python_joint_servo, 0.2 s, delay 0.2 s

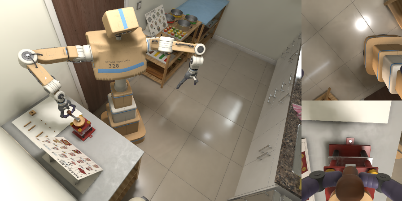R joints -33 110 5 124 -52 1 5, 256 -442 187, 3 8 -100, -58 81 5, 15, tips 0 -18 130, 0 14 131. L joints 126 -13 104 91 84 35 -76, 385 413 403, 0 0 -100, 0 -100 0, 126, tips 0 75 146, 0 -74 147. Torso joints 641. Base. Camera 1055 -219 1305, -54 29 -79, 34 93 10
right.servo_j([-0.582, 1.923, 0.090, 2.163, -0.901, 0.014, 0.089])
right.gripper.move(0.015)
right.move_thumb(0.000, -0.018, 0.130)
right.move_index(0.000, 0.014, 0.131)
left.servo_j([2.201, -0.226, 1.823, 1.596, 1.462, 0.605, -1.326])
left.gripper.move(0.126)
left.move_thumb(0.000, 0.075, 0.146)
left.move_index(0.000, -0.074, 0.147)
torso.move(0.641)
base.move(0.000, 0.000, 0.000)

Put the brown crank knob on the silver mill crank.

right.gripper.move(0.032)
right.move_thumb(0.000, -0.029, 0.131)
right.move_index(0.000, 0.027, 0.131)
